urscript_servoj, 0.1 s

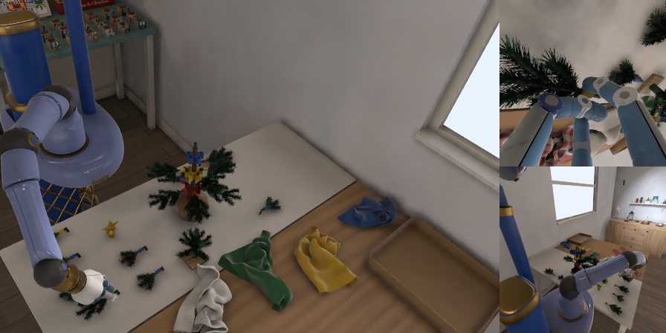R joints 40 68 29 61 0 64 -111, 611 -146 59, 4 48 -88, 7 88 48, 11, tips 0 20 120, 9 3 148, -10 3 148. Torso joints 521. Base. Camera 1259 -380 1211, -48 55 -68, 66 74 13
servoj([0.7023, 1.1903, 0.5063, 1.0724, -0.0057, 1.1217, -1.9447])
rq_move(236)
set_thumb([0.000, 0.020, 0.120])
set_index([0.009, 0.003, 0.148])
set_middle([-0.010, 0.003, 0.148])
set_torso([0.521])
set_base([0.000, 0.000, 0.0000])

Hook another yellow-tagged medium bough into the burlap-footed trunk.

servoj([0.6864, 1.0353, 0.5347, 1.2466, -0.0101, 1.0936, -1.9239])
set_index([-0.010, -0.001, 0.137])
set_middle([0.010, 0.000, 0.137])
set_base([0.000, 0.000, 0.0001])
